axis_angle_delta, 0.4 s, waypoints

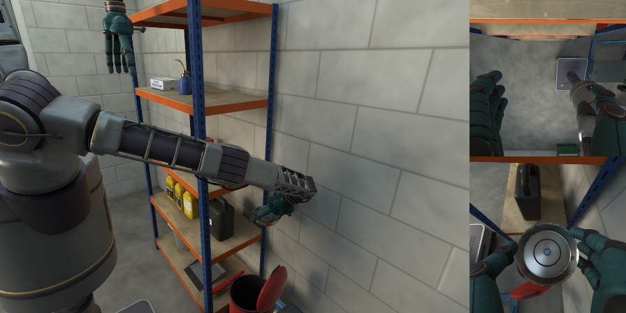R 871 -119 831, 8 67 -74, 100 -6 6, 141, tips 0 -85 232, 37 62 235, 0 84 234, -37 73 235. L 418 426 1519, 0 0 -100, 0 -100 0, 202, tips 0 120 232, 37 -117 234, 0 -117 234, -37 -117 234. Camera 72 -907 1576, 56 74 -37, 80 -60 0

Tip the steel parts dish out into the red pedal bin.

right position: 0.0 -0.1 -8.3; rotation: -0.58 -0.47 -0.66 0.1; gripper: 12.6; thumb: 0.0 2.1 0.0; index: 0.0 0.0 0.0; middle: 0.0 -1.8 0.1; ring: 0.0 -1.7 -0.1
left position: -0.1 0.0 -8.3; rotation: 0.23 -0.97 0.13 0.1
